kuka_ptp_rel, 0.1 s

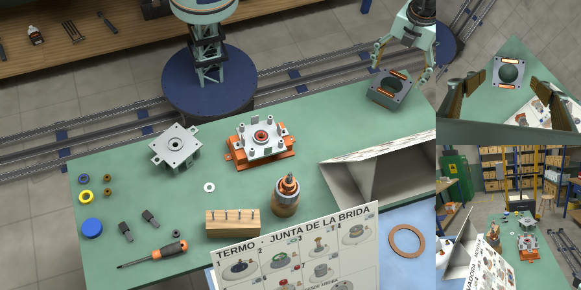R joints -31 51 95 0 34 87, 741 433 117, 0 0 -100, 82 57 0, 132. Torso joints 235. Base. Camera 1534 -377 1286, -52 14 -85, 30 95 -3

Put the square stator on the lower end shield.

PTP_REL {A1 0.00, A2 0.39, A3 -0.04, A4 0.00, A5 -0.34, A6 0.00}
